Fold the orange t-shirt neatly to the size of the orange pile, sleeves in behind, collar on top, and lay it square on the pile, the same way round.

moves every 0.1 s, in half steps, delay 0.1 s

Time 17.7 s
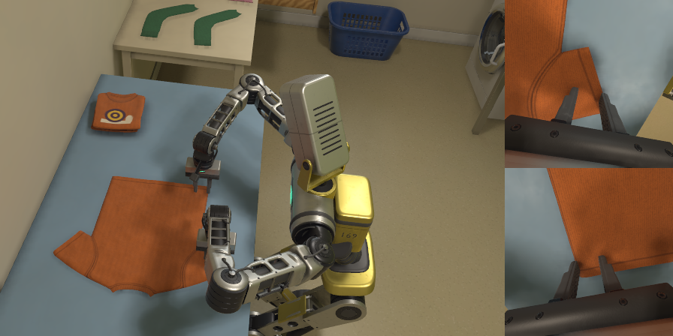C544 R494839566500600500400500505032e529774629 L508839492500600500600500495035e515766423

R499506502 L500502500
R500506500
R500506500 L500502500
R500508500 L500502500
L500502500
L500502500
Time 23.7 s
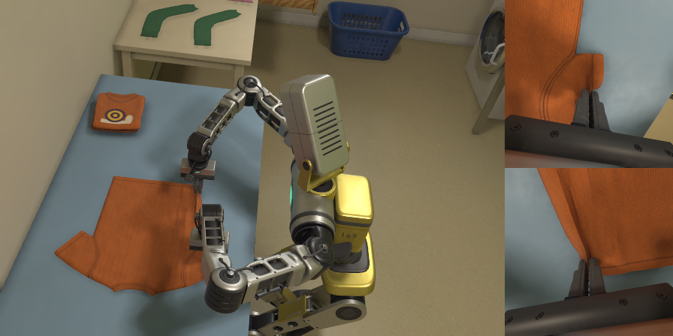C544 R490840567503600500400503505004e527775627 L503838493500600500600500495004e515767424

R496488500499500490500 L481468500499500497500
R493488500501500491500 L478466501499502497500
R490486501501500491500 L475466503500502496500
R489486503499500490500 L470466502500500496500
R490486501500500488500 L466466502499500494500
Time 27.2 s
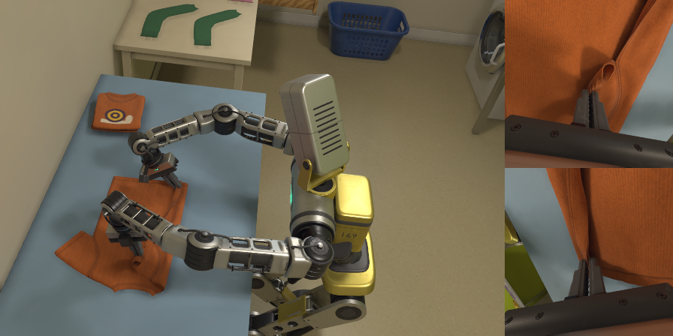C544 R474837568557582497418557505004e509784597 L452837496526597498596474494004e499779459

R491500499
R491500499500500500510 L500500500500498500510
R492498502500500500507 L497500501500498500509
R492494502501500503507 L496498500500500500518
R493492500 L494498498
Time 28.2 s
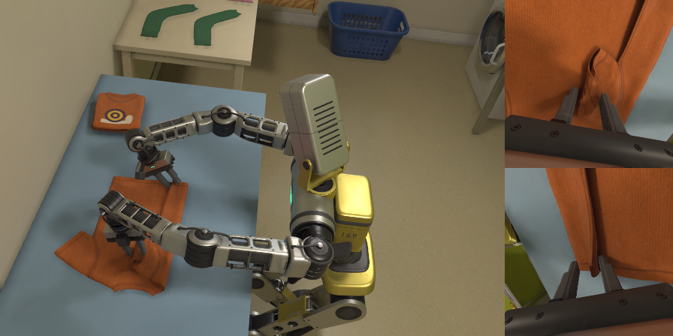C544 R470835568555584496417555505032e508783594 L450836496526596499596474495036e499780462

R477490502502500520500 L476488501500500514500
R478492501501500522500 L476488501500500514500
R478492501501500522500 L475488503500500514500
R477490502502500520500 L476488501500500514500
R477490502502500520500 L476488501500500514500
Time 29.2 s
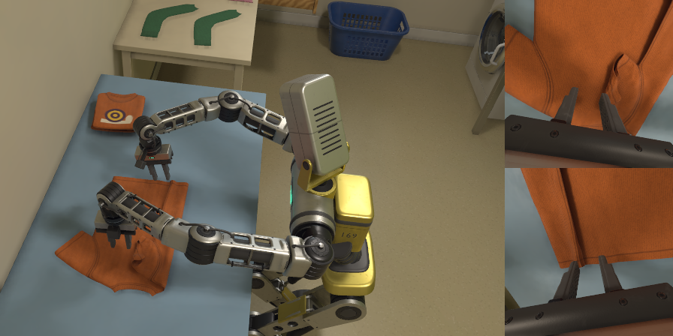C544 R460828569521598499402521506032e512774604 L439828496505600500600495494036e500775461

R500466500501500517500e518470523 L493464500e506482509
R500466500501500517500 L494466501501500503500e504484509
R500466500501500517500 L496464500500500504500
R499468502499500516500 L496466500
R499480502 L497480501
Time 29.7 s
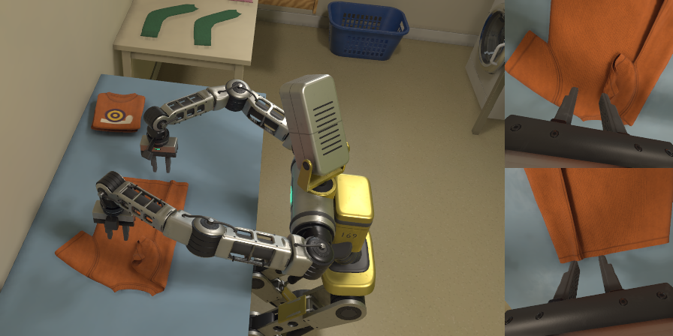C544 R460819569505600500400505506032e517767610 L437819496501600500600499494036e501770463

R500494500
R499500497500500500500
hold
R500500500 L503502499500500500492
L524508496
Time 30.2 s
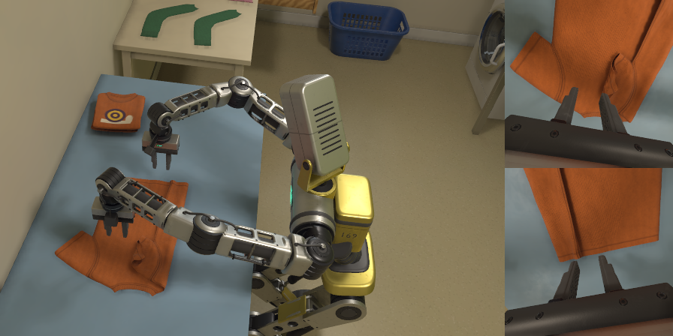C544 R460816569500600500400500506032e518766611 L437816497501600500600499494036e501769464

L548516492499500502486
L559520490
L559520492502500501494e518486431
L551522494
L541524495501500498495
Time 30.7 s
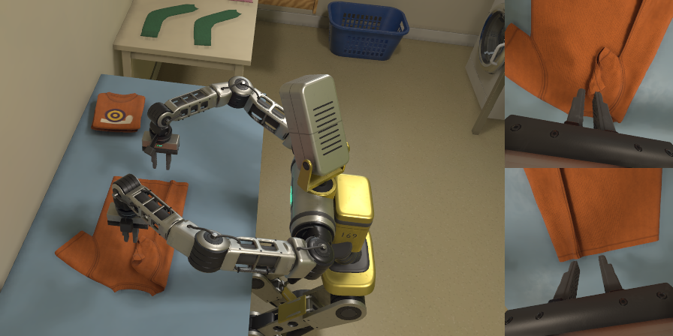C544 R460816569500600500400500506032e518766611 L448820495499600500600501494015e504766448

L533526497
L533528497
L534528495
L533526497
L520526498
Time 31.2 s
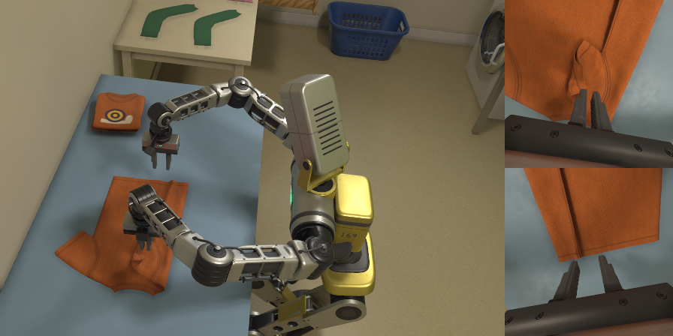C544 R460816569500600500400500506032e518766611 L458827494500600500600500494009e506767439

L508526498500500500503
L504528500500500500503e497506501
L504528500500500500496e496506502
L502526501e497508501
L500526500
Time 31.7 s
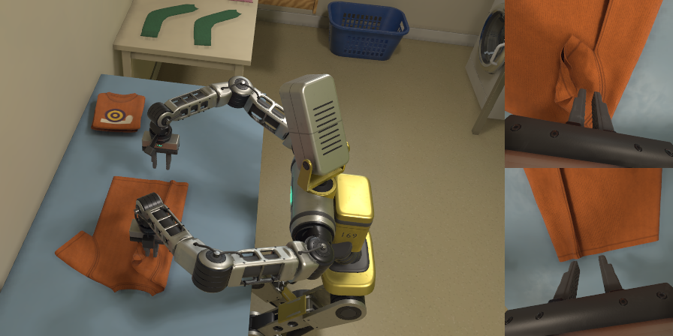C544 R460816569500600500400500506032e518766611 L462835493499600500600501494004e506769437

L490516501
L480506502
L476500501
L476498501
L475498503
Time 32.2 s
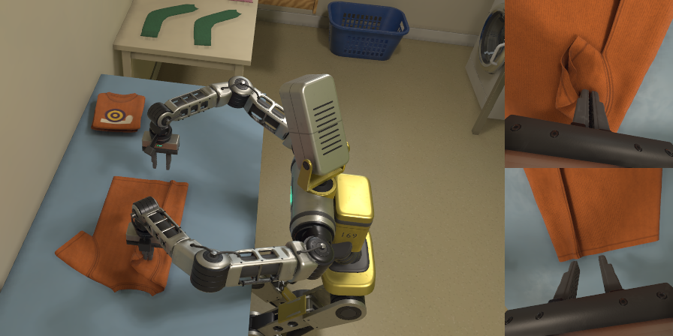C544 R460816569500600500400500506032e518766611 L458838494500600500600500494004e505771439

L475500503
L474502500
L474500500
L476500501
L475500503
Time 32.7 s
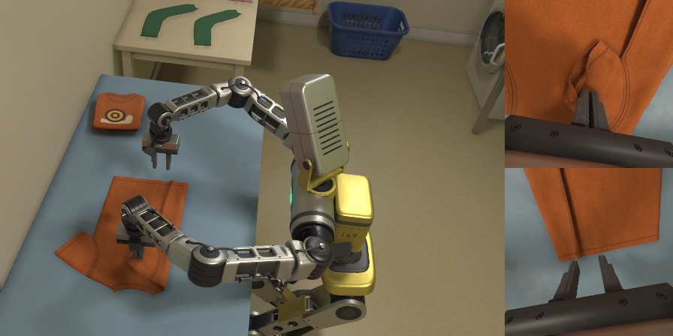C544 R460816569500600500400500506032e518766611 L451838494500600500600500494004e503773444

L475500503
L474500500
L474500500
L473500502
L475496503
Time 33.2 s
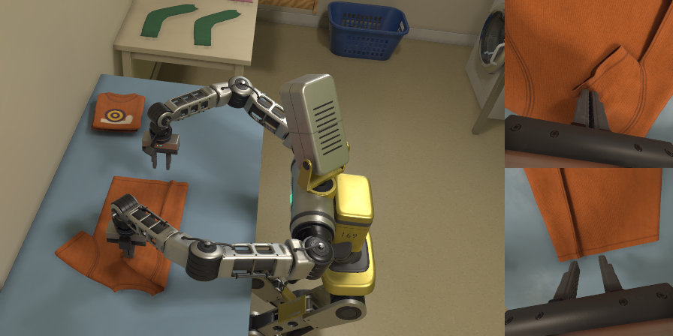C544 R460816569500600500400500506032e518766611 L444838494500600501600500494004e501776450

L476490501
L476488501
L477486502500500500509
L486472500
L496456500500500500514e504472512
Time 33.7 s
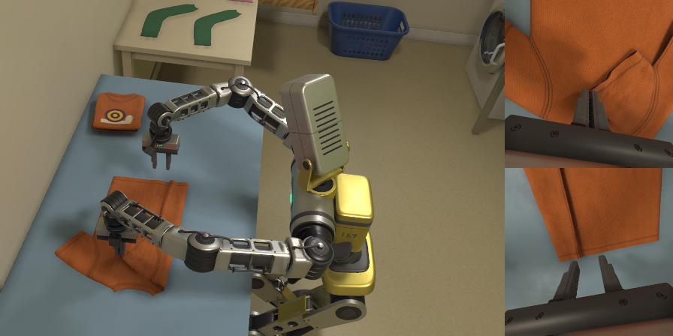C544 R460816569500600500400500506032e518766611 L437836495500600501600500494008e499777457

L500446500e504468509
L500446500499500502508
L500448500
L500452500
L500470500
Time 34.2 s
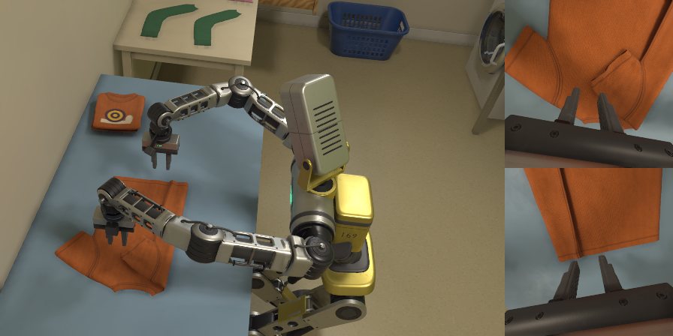C544 R460816569500600500400500506032e518766611 L437822495499600500600501494030e500771460

hold
L500500500
hold
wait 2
B502500500
B503500500
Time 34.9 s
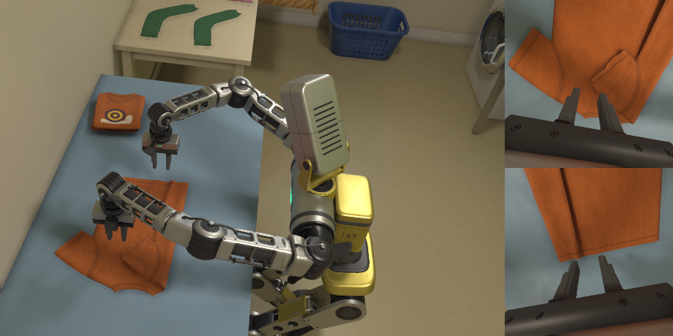C544 R460816569500600500400500506032e518766611 L437819495499600500600501494030e501769461

B504500500
B504500500
B506500500
B507500500
B508500500
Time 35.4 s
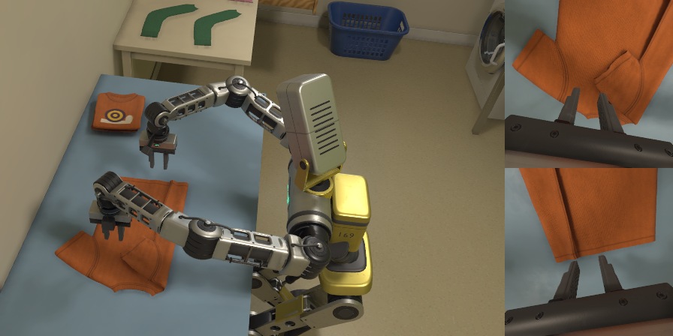C544 R458816569500600500400500506032e516766611 L434818495499600500600501494030e499769461

B508500500
B508500500
B509500500
B510500500
B511500500
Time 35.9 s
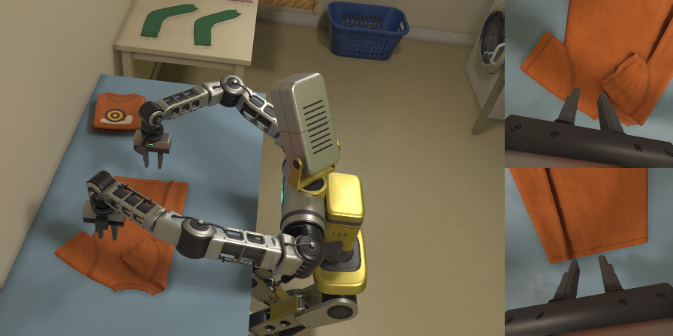C544 R453816569500600500400500506032e512766612 L430819495499600500600501494030e494769461

B511500500
B510500500
B510500500
B510500500
B511500500
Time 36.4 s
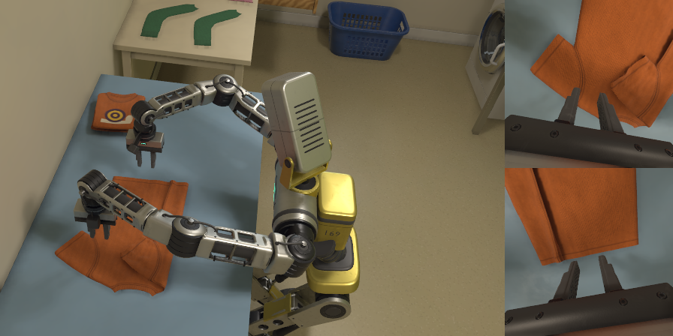C544 R447816569500600500400500506032e506766612 L424819496499600500600501494030e488769461

B510500500
B510500500
B509500500
B509500500
B508500500
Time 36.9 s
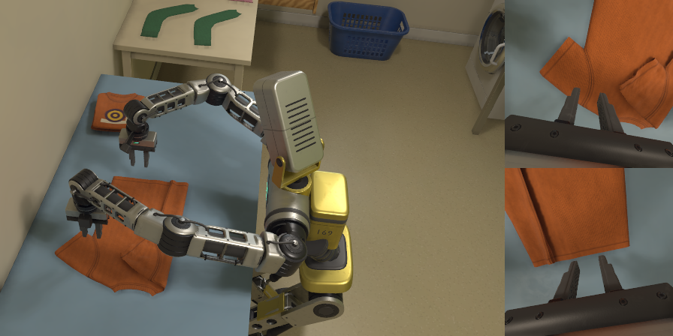C544 R442816570500600500400500506032e500766612 L419819496499600500600501494030e483769462

B507500500
B506500500
B505500500
B504500500
B503500500
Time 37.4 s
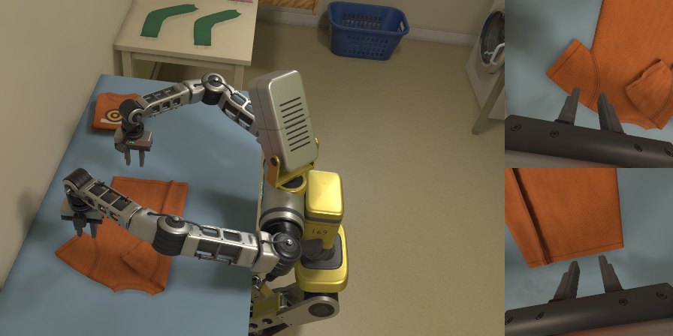C544 R438816570500600500400500506032e497766613 L415819496499600500600501494030e479769462

hold
hold
hold
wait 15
R496502500 L498502499499506502500
R493504500 L496506500499512502500
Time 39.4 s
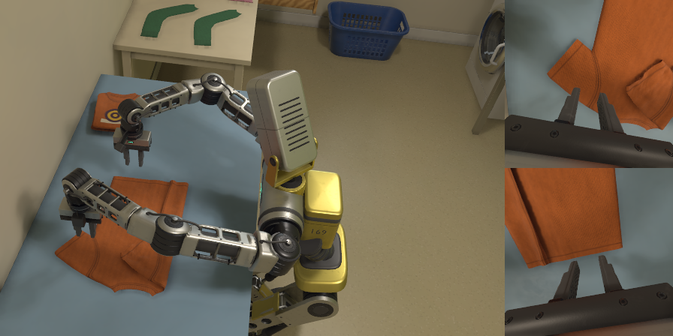C544 R438816570500600500400500506032e496766613 L415819496499600500600501494030e478769462

R490506501 L493508500498516503500
R487508501 L491508499496520502500
R487508501 L491510499496522502500
R486508500 L489512498497524505503
R486510500 L489512498497526505500
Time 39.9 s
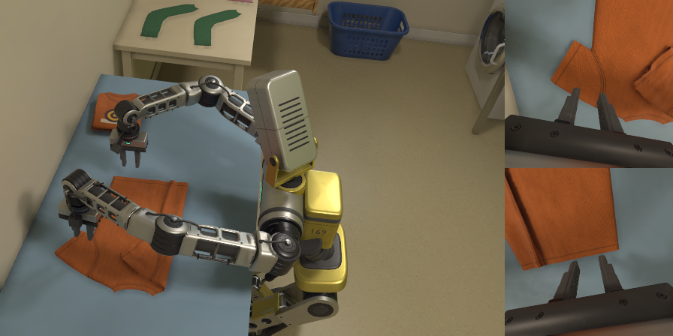C544 R435818570500600499400500506032e495767611 L413821496496600498597503476030e478771463

R486512500 L488512497495528504500
R485512502 L487512499494530506500
R486512500 L487512499494530506500
R486514500 L487514499495532504500
R486516500 L486516500496534507500
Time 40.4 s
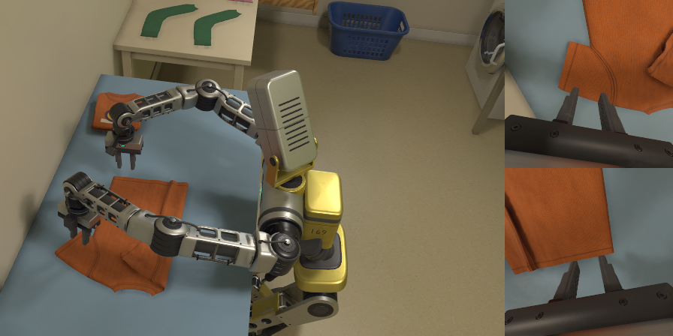C544 R431821570500600500400500506032e492769608 L409824495491599495587506451033e478772464

R486516500 L486516500496534507500
R487516499 L487514499494534506500
R487516501 L487514499494534506500e498502499
R489518503 L485514498494536506503e498502499
R490518501 L485514498496536507500e499502494
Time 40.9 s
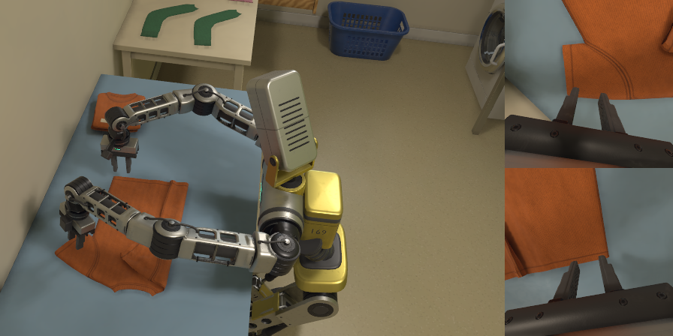C544 R427826571500600499400500506032e491772605 L405828495484598494566507425033e477774463

R491518499 L486516500496534507500
R491518499 L486514500494534506500
R493520500 L486514500494534506500
R493520500 L487514499494532506500
R493518500 L487514499497532505500
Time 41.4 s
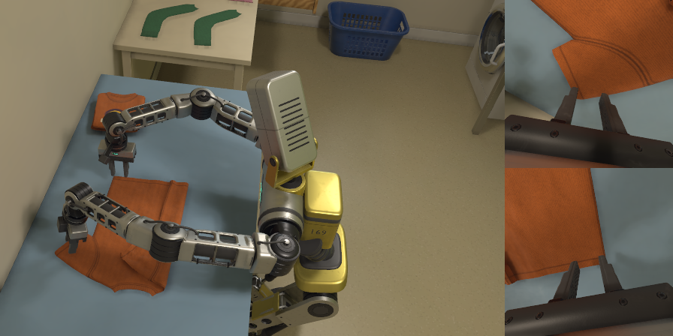C544 R425831571500600500400501506032e489775603 L401832495477597496538505407036e477776462

R496518500 L487512501497530505500
R497518501500500500497 L488512500495528504500
R497516501 L488512500495526504500
R497516501 L488510500497524505503
R498514499 L490510501497522505500
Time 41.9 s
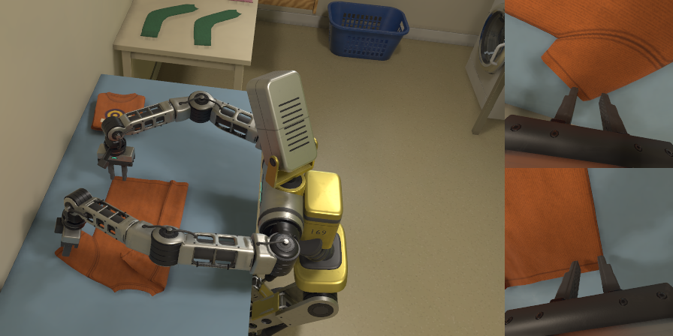C544 R424836571500600500400500506029e488777602 L398836495472596499511502401036e477779461

R500514500 L493510500498520503500
R500512500 L493508500498518503500
R500510500 L494504498498514503500
L497502501499508502500
hold
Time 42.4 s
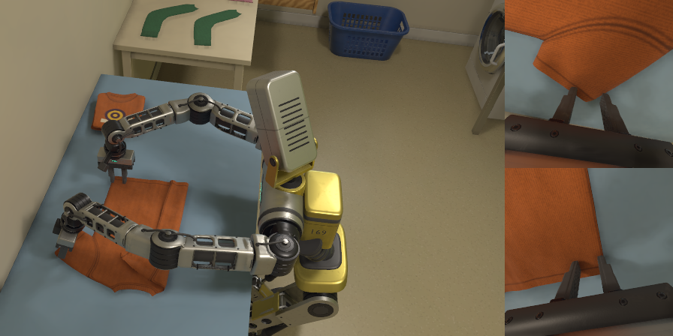C544 R423839571500600500400500506029e488779602 L396838495469595502495500400039e477781460

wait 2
R500502500 L500502500
R500504500
R500506500 L499504502
R500506500 L499504502
R500506500 L498504499
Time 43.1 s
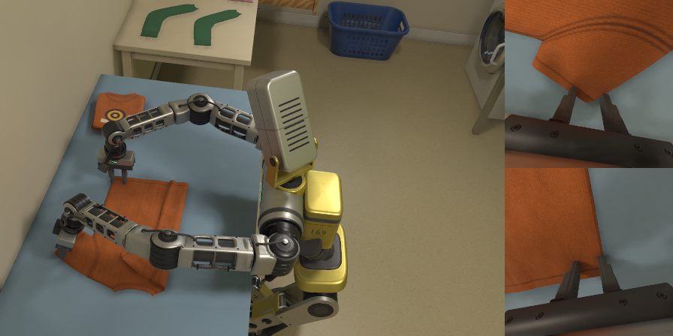C544 R423840571500600500400500506029e488779602 L396838495469595502494500400039e477781460

R500506500 L498502499
R500508500 L500504500
R500510500 L500504500
R500512500 L498504499
L497504501
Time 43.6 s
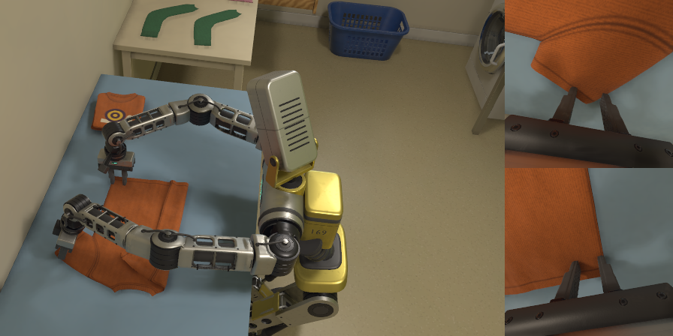C544 R423841571500600500400500506029e488780602 L396839495469595502494500400039e477782460

L497504501500500500497
R500510500 L497504501
L497506501
hold
L498506499
hold
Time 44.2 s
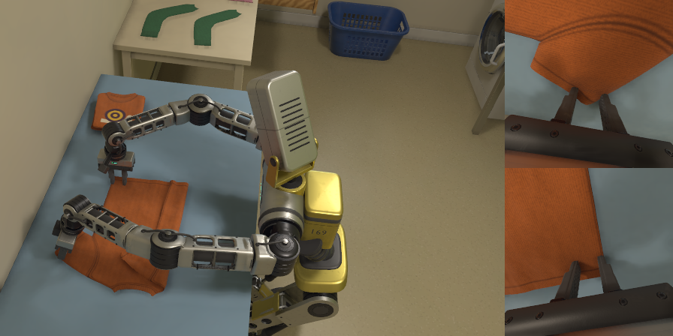C544 R423841571500600500400500506029e488780602 L395840495469595502494500400036e476783461

L498508499498500499503
hold
R502510501500500500496 L497510501500500500492
hold
R504510500500500500495 L500508500499500497490
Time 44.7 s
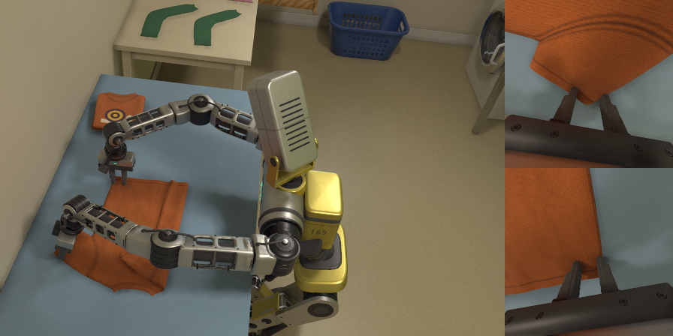C544 R424841571500600500400500506025e488780602 L395840495468595502494500400031e476783461

L500510500
R506510502500500500496 L500510500500500500493
R507510500
R506510502501500498496 L500510500498500499494
R506510502
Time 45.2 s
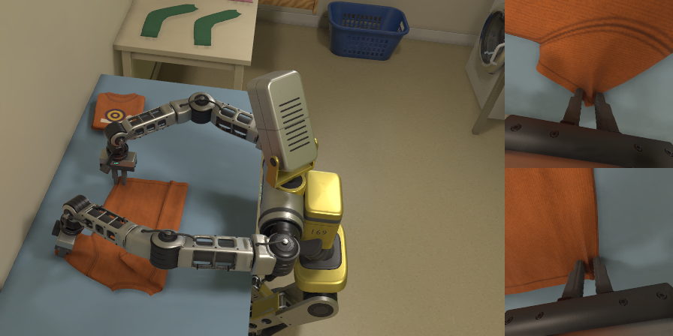C544 R425841570500600500400500506013e489780604 L395840495468595502494501400016e476783461

R506510502500500500497 L500510500498500499495
R507510500
R504510500501500498497 L501508498501500498496
R504510500 L499510497
R504510500 L498510499
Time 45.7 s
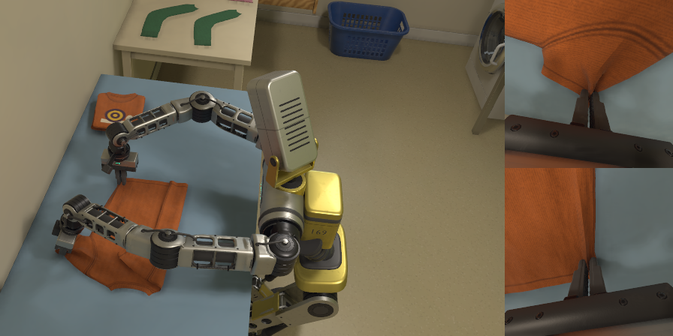C544 R426841570499600500400499506005e489779605 L395840495469595502495501400005e476783461

hold
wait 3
L501508498
hold
L498510499
L498510499498500499500
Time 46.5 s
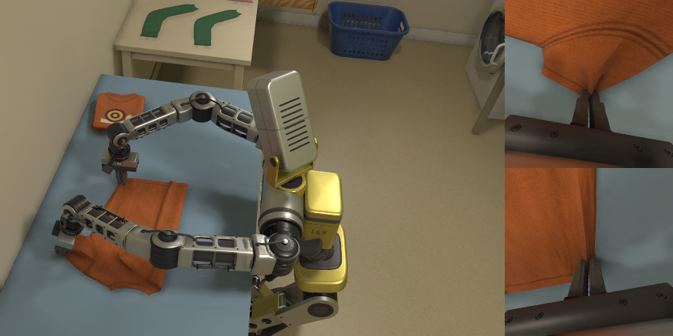C544 R426841570499600500400499506005e489779605 L395840495469595503495501400005e476783461

hold
hold
R502512501
hold
hold
R502510501
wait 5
R502512501
hold
hold
R502510501
hold
hold
hold
hold
R502512501
hold
hold
R502510501
hold
hold
hold
hold
R502512501
hold
hold
R502510501
hold
hold
hold
hold
R502512501
hold
hold
R502510501
hold
hold
hold
hold
R502512501
hold
hold
hold
R502508501500500500500 L504500498
R504506500499500502500 L508492498499500502500
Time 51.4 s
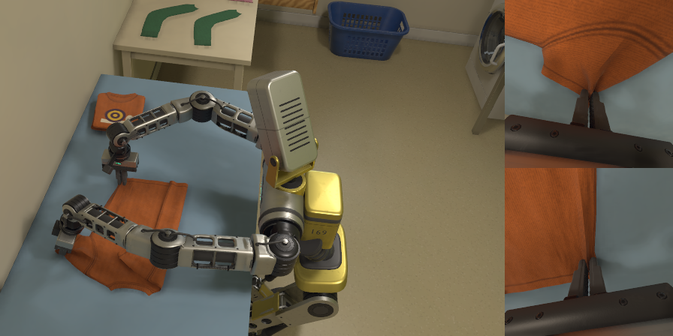C544 R426841570499600500400499506005e489779605 L395840495469595502495501400005e476783462

R504502500500500504500 L510482499500500504500
R507498500501500506500 L511472497
R507494500500500507500 L515470498500500504500
R507490500499500509500 L517468499500500504500
R507488500499500509500 L521466497500500504500
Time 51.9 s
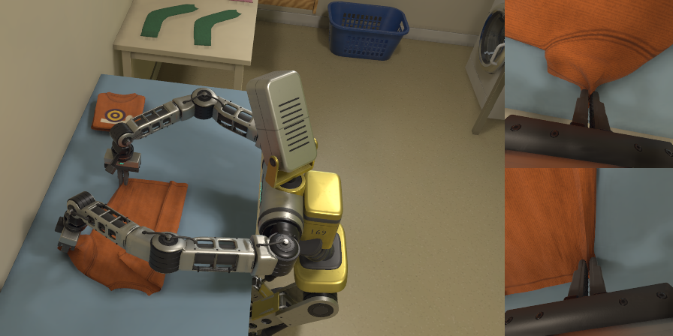C544 R428840570495600500400495506005e491778609 L398835495466594502494500400005e477779455

R507486500502500508500 L524464499501500506500
R510486499502500508500 L529464499501502506500
R512488500501500510500 L532464499500502504500e516468467
R512488500500500512500 L535464496500500504500e519466467
R513488499500500512500 L538464496501500506500
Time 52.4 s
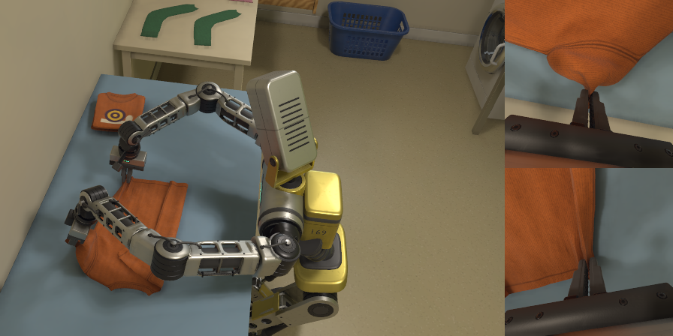C544 R430836570486599501401486506005e494775614 L405825495461592502494500400005e481772446

R515488498501500510500 L541468495501500506500
R515488498501500510500 L543470496500500507500
R517490499500500512500 L547476497500500507500
R519492500501500513500 L550480496500500507500
R518494497501500513500 L550484496501500506500
